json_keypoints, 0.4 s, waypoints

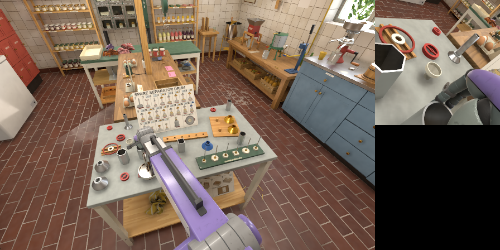R 702 -14 78, 0 0 -100, 100 0 0, 44, tips 15 16 122, 24 74 123, 6 75 123, -8 30 74, -17 31 66. Base. Camera 25 123 833, 61 -43 -67, -57 -82 0
{"arm": {"points": [701.8, -14.4, 197.9, 669.8, -14.1, 78.0, 733.3, -14.3, 77.8], "thumb": [15.3, 15.8, 122.0], "index": [24.3, 74.1, 123.1], "middle": [6.3, 74.6, 122.6], "ring": [-8.3, 30.3, 74.4], "little": [-17.1, 30.9, 66.0]}, "base": [0.0, 0.0, 0.000]}

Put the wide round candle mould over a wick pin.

{"arm": {"points": [702.5, -14.0, 230.6, 677.9, -13.8, 110.7, 726.4, -13.9, 110.6], "thumb": [17.3, 41.5, 115.8], "index": [22.7, 60.7, 121.0], "middle": [6.1, 61.0, 118.9], "ring": [-8.2, 28.9, 69.2], "little": [-15.6, 30.1, 60.3]}}
